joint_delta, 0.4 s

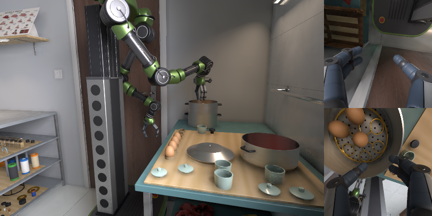R joints -42 31 78 37 -98 112, 470 214 1009, 2 -3 -100, 49 -87 3, 43, tips 0 -30 145, 12 30 147, -12 30 147. L joints -2 -40 101 1 -92 2, 108 220 711, 15 0 -99, -99 0 -15, 64, tips 0 41 145, 12 -40 146, -12 -40 146. Torso joints 714. Base. Camera 506 -1052 1163, -23 96 -18, 97 23 -1

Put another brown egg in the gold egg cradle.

R577300813436509728501t500499501i500500500m500500500 L502500500499500498501t500500500i500500500m500500500
